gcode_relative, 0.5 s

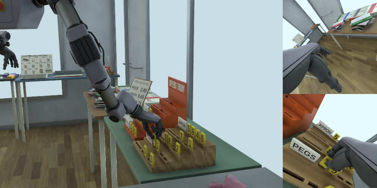R 158 -596 94, 9 -17 -98, 46 -86 20, 2, tips 15 37 124, 21 54 125, 5 54 125, -11 40 65, -27 38 59. L 593 425 346, 0 0 -100, -100 0 0, 96, tips 15 12 123, 26 -105 124, 5 -106 125, -16 -106 122, -40 -102 103. Base. Camera -1168 -868 547, 95 24 -19, 24 -97 -2

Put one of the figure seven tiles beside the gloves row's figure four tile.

T1 G91 G1 X30.0 Y8.4 Z60.2 A-2.4 B-3.0 C0.1 S0.4
T1 M100 (thumb) 3.1 17.2 -13.2
T1 M100 (index) -1.0 -10.8 -6.1
T1 M100 (middle) 0.0 -9.1 -6.1
T1 M100 (ring) -0.1 0.1 -4.1
T1 M100 (little) -0.1 0.0 -2.4
